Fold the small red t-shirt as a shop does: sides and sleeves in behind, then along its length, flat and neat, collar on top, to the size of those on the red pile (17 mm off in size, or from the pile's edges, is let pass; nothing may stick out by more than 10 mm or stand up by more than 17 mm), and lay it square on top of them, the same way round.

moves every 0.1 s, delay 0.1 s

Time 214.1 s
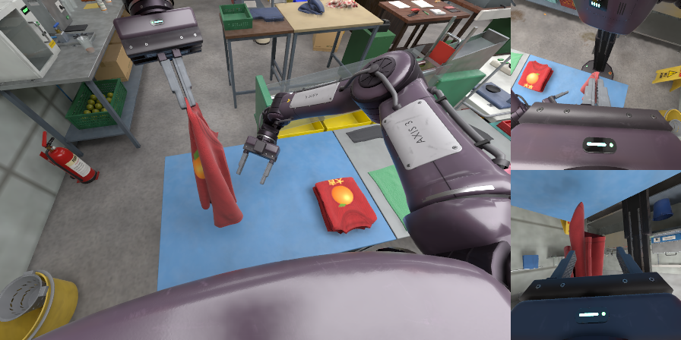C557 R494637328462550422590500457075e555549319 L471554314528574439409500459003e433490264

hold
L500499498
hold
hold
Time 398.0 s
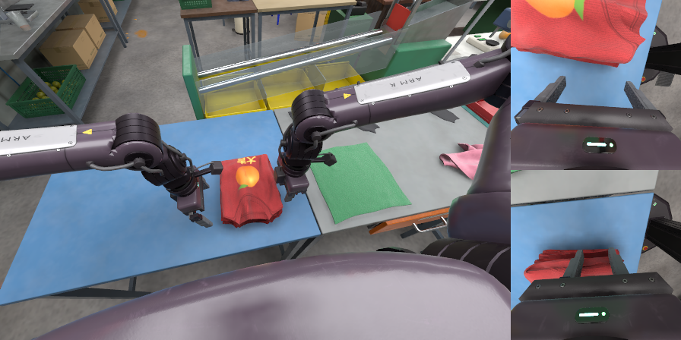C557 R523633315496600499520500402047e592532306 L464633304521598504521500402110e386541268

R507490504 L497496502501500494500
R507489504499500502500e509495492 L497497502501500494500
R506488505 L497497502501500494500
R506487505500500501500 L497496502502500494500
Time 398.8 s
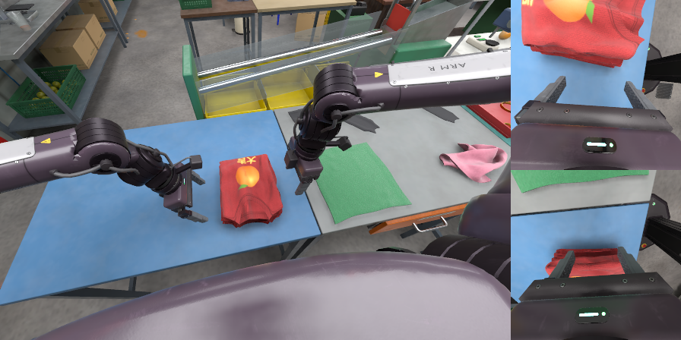C557 R528622320491600498520500402080e601529299 L461630307538592508521500402110e378544257

R501486504 L498497502501500495500
R501488503500500501500 L498497502501500495500e496498493
R500490502 L499497501501500496500
R500494501 L500498500
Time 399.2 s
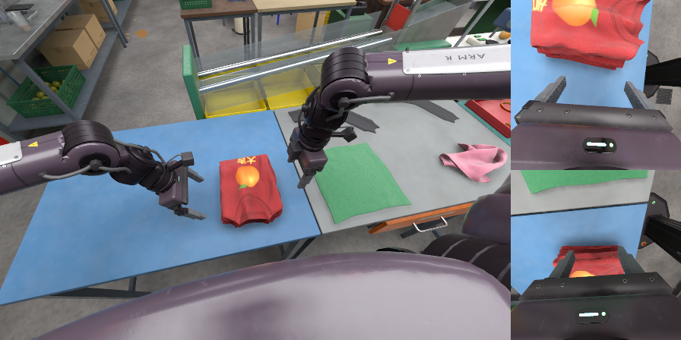C557 R528617322490599498520500402080e602528297 L461629308545589509521500402110e376544253

hold
hold
hold
R492499496500500500488 L499499499501500498500
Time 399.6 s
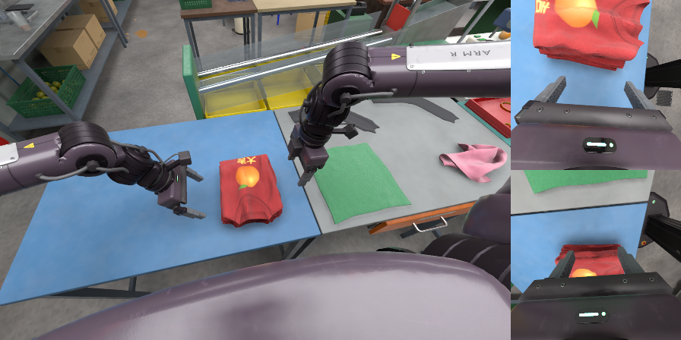C557 R528616323490599498520500402080e602528297 L461629309546588510521500402110e376545253

R483498494 L499498499501500496500
R477497492500500499500e478491513 L497498499501500494500
R474497492 L497498500501500493500
R472497492500500499500 L497498500502500493500
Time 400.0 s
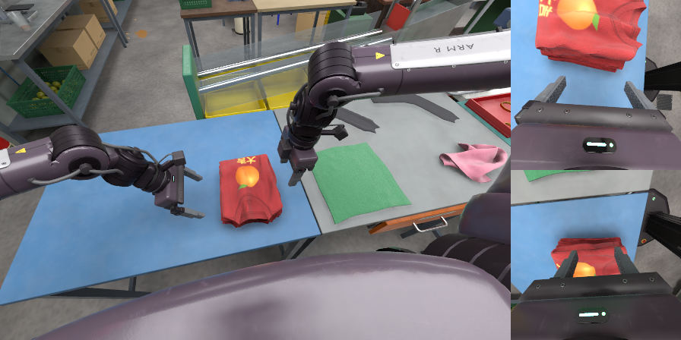C557 R519615320491600498520500402068e594524302 L460628309553584511521500402110e374546248

R472498491 L498497500502500493500
R472500491501500499500 L498497500501500492500
R472501491 L497497501502500491500
R472501491500500499500e469495511 L496497501502500491500
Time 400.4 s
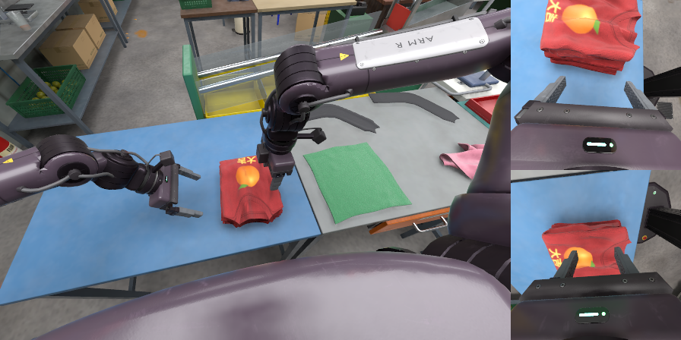C557 R506615317492600499520500402068e581523308 L458627309563577513521500402110e372549242

R473502491 L497497500502500491500
R475504491500500499500 L497497500502500490500
R478506491501500499500 L497496500502500490500
R480507493501500499500 L497496500502500490500
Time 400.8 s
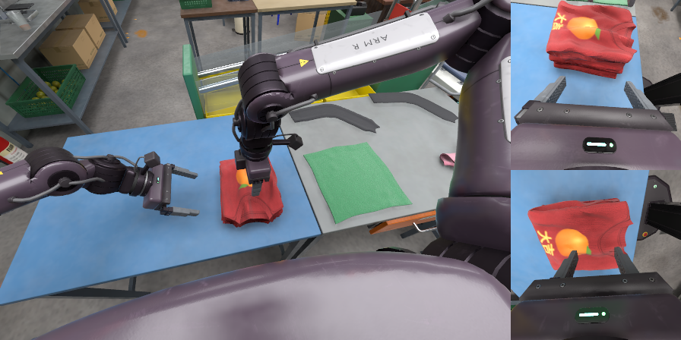C557 R495616313495600499520500402068e569522312 L457625310573566515520500402110e371551237

R482508493 L498497500502500491500
R485508494500500499500 L498497501502500491500
R488509495 L498497501502500491500
R490510495500500499500 L499497500502500492500
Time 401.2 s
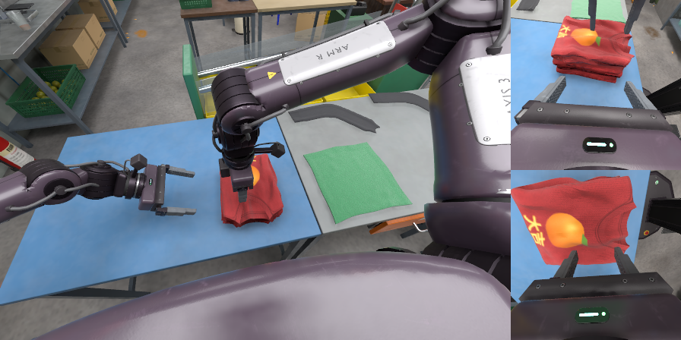C557 R487621311496600499520500402068e559524315 L455624310582555517520500402110e370553233

R493510496 L499497500502499492500
R495510497501500499500 L498497500502500493500
R496509497e488502501 L498498499502500494500
R497508497 L499498500501500494500
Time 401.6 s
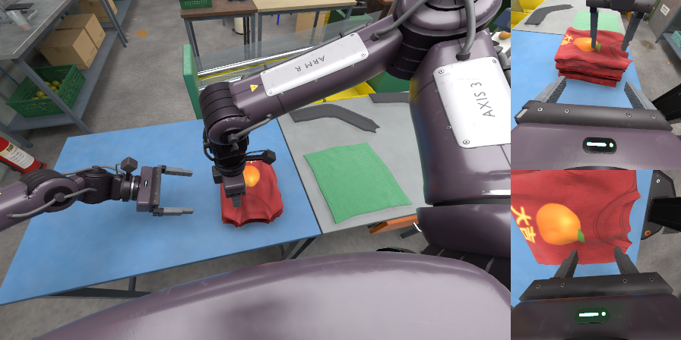C557 R484625309498600500520500402068e553526316 L454623311587545519521500402110e370555231

R499508498 L500498500501500495500
R500510498
R501511499
R501509499
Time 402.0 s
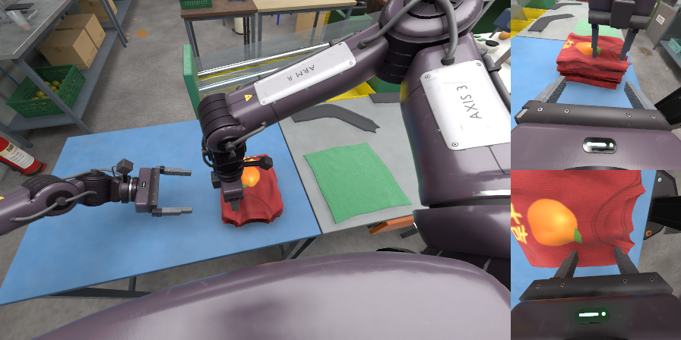C557 R483630309498600500520500402068e551528316 L454623311589541519521500402110e370555231

R501508499
R500506499
R500503499
R499501499
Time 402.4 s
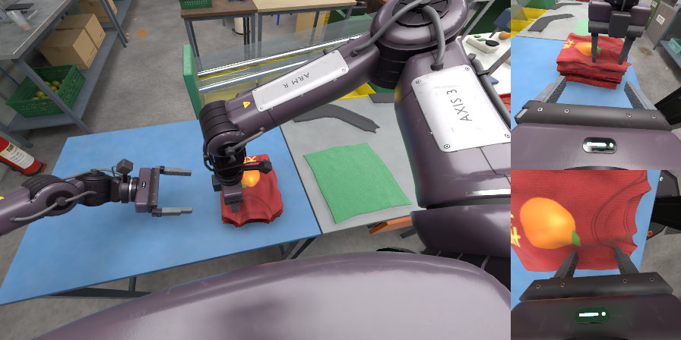C557 R483633309498600500520500402068e551530317 L454623311589541519521500402110e370555231

R498501499
R498500498
R498499498
R498499499
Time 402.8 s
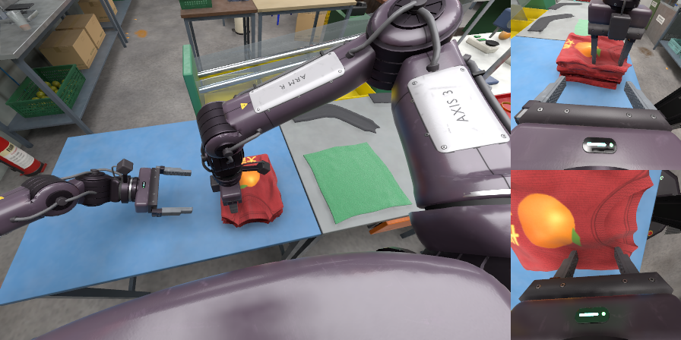C557 R482633308498600500520500402068e549530317 L454623311589541519521500402110e370555231

R498499499
R499498498
R500496499
R500493499
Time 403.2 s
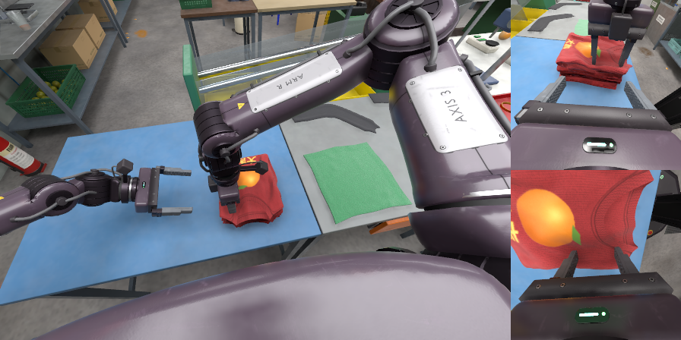C557 R481632308498600500520500402068e549530317 L454623311589541519521500402110e370555231

R501490499
R503487500
R506485501
R510484501
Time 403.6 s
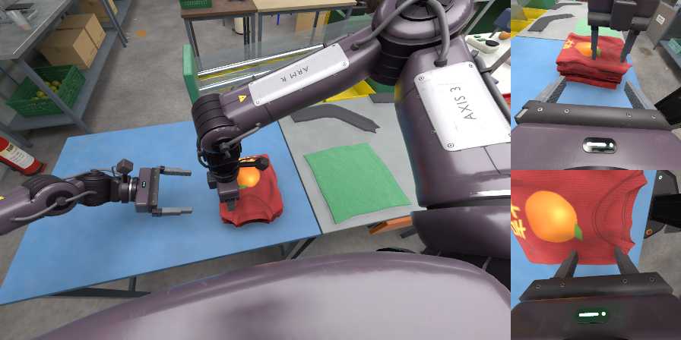C557 R482627309498600500520500402068e551527316 L454623311589541519521500402110e370555231

R513484501e512488496
R517486502
R520488503
R521491503
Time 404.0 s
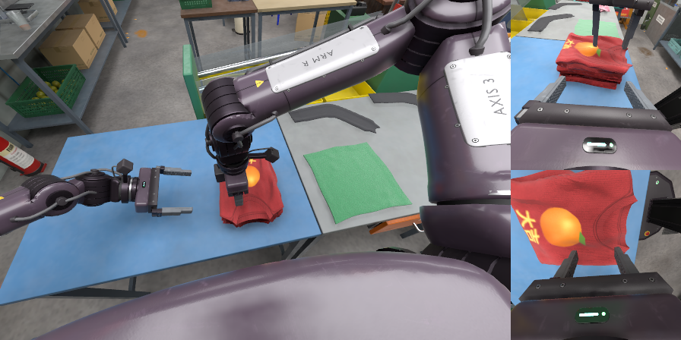C557 R488621310498600500520500402068e559523314 L454623311589541519521500402110e370555231

R519494503
R512497502
hold
L500500499
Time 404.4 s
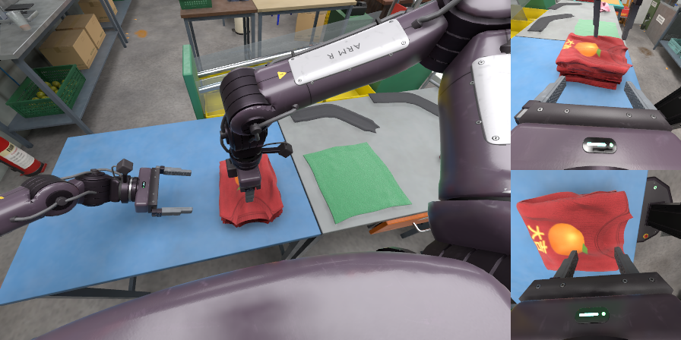C557 R493619311498600500520500402068e564522314 L454623311589541519521500402110e370555231

hold
hold
hold
R503500499 L503499499
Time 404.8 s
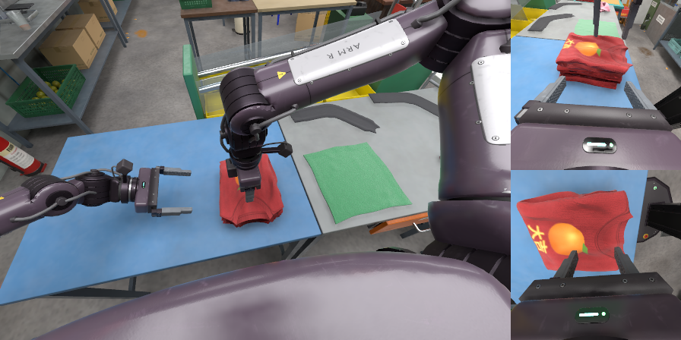C557 R493619311498600500520500402068e564522314 L454623311589541519521500402110e370555231

R503500500 L503498500
hold
hold
L501500499
hold
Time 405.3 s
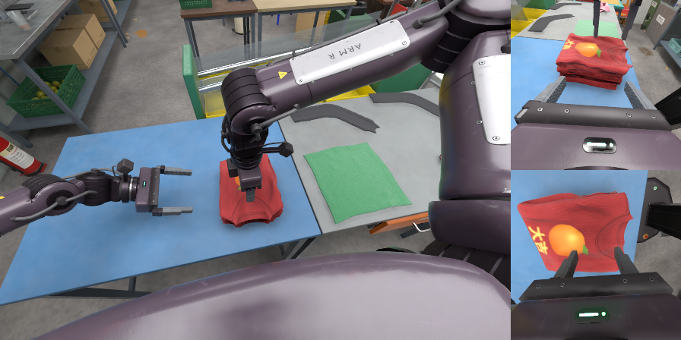C557 R494619311498600500520500402068e564522313 L454623311589541519521500402110e370556231

R498499502500500500460
R493499507500499500460
R489499512500499500460
R487499515500500500461
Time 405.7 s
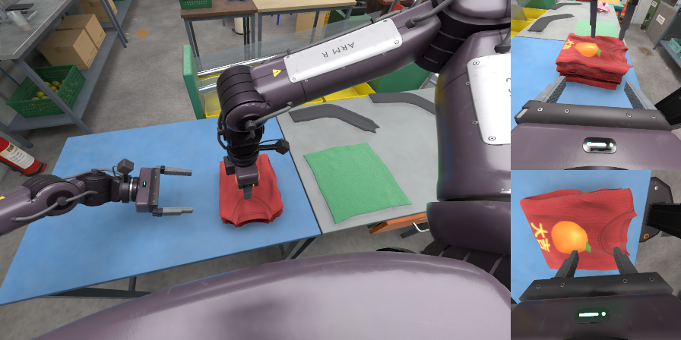C557 R491619315498600499521500402051e561522314 L454623311589541519521500402110e370556231

R485500516
R485502516
R485503516
R486504515e482502501
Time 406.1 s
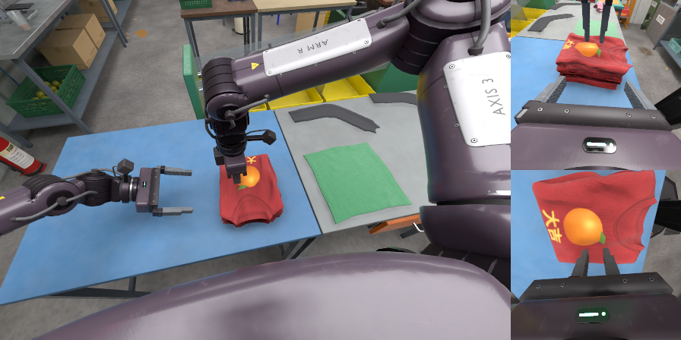C557 R484620322498600499521500402026e554524315 L454623311589541519521500402110e370556231

R487505513e482501500
R489506511e484505501
R492507509
R494507508
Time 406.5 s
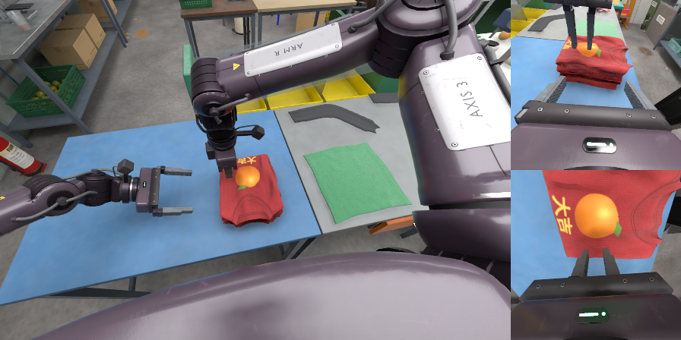C557 R478623327498600499521500402026e548525315 L454623311589541519521500402110e370556231

R495507506
R497506503
R499508501
R501511500
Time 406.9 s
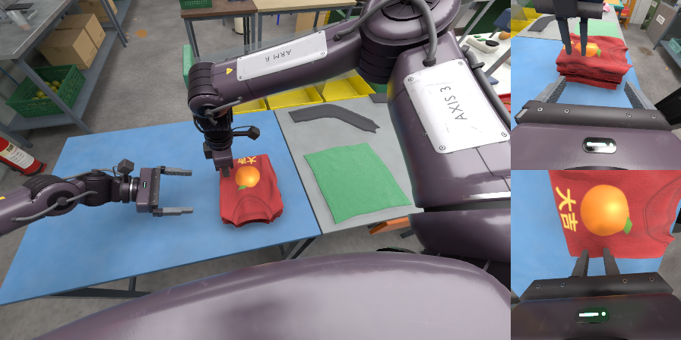C557 R476627330498600499521500402026e545528316 L454623311589541519521500402110e370556231

R501513500
R501512499
R500510499
R500507499
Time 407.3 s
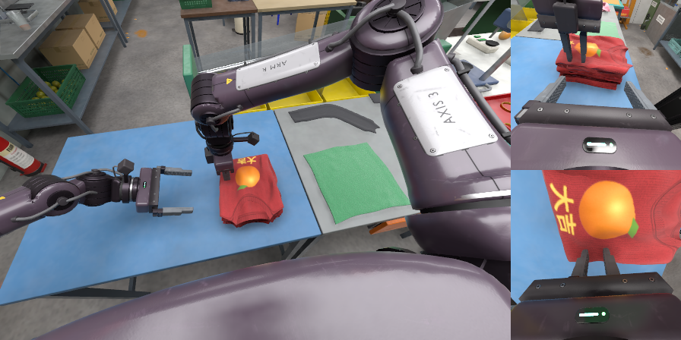C557 R476632330498600499521500402026e544531316 L454623311589541519521500402110e370556231

R500505499
R500503499
R500500499
R501497499
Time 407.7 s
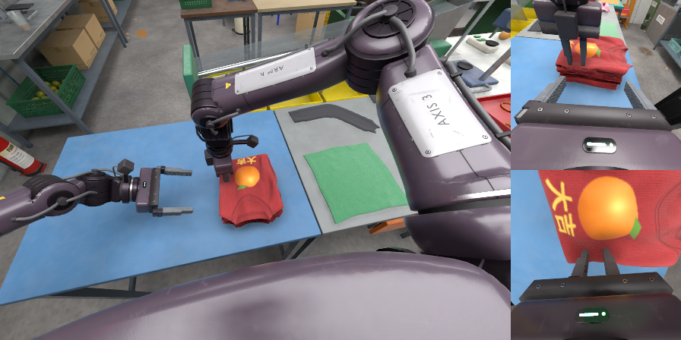C557 R475633330498600500521500402026e543532317 L454623311589541519521500402110e370556231

R501493499
R501488499
R504484498
R509481495e508487497
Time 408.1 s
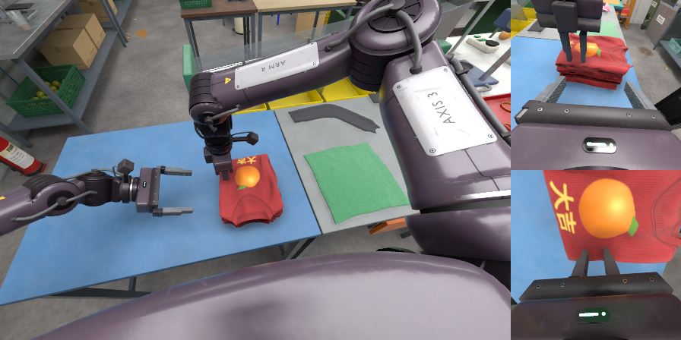C557 R476629329498600500521500402026e545529316 L454623311589541519521500402110e370556231

R515482494
R519486493
R524491492
R529493491
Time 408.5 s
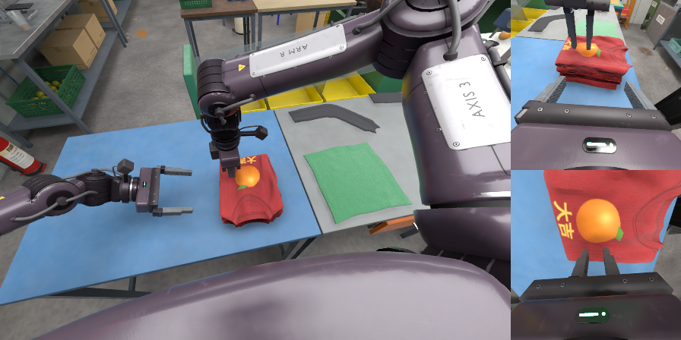C557 R484623327498600500521500402026e554525315 L454623311589541519521500402110e370556231

R532495490
R534497489
R534499489
R534501489e529499494
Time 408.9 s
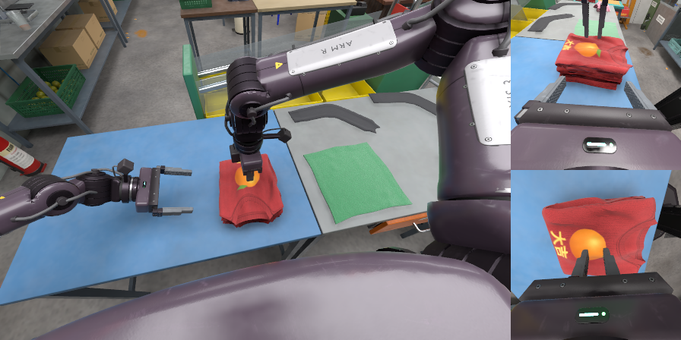C557 R498621322498600500521500402026e568524313 L454623311589541519521500402110e370556231

R532504488e526499493
R528505489
R522508491
R515512493
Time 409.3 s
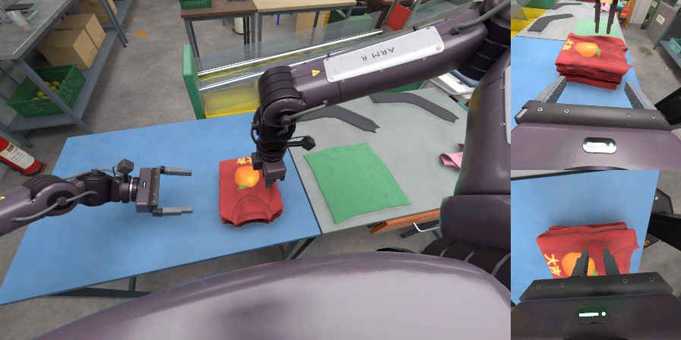C557 R510624318498600500521500402026e579524310 L454623311589541519521500402110e370556231

R509515495
R504514497
R501512499
R500511499
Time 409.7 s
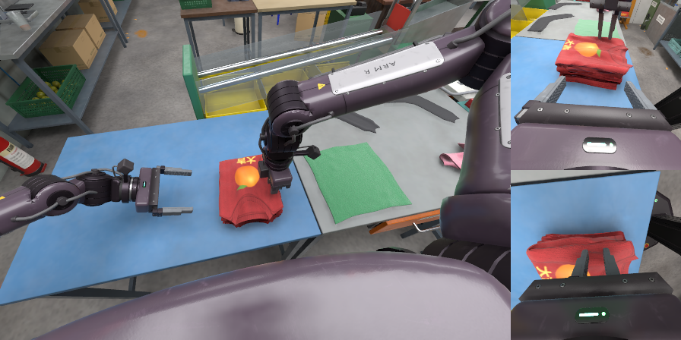C557 R512630317498600500521500402026e580528311 L454623311589541519521500402110e370556231

R500509499
R500506499
R500503499
R501502499 L501499499
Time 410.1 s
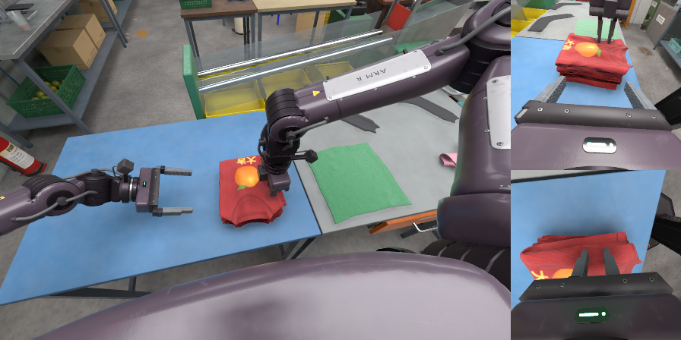C557 R512633317498600500521500402026e578529312 L454623311589541519521500402110e370556231

R501500499
R501497499
R501492499
R501487499
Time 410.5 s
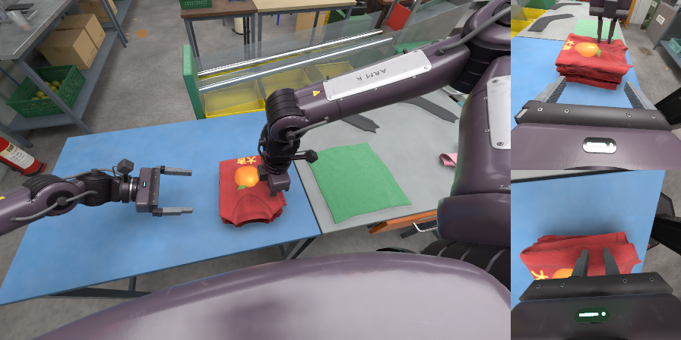C557 R512632317498600500521500402026e579529312 L454623311589541519521500402110e370556231

R499484500500500500524e499490497
R497483501e497490498
R494483503e495491499
R492483505e493493500
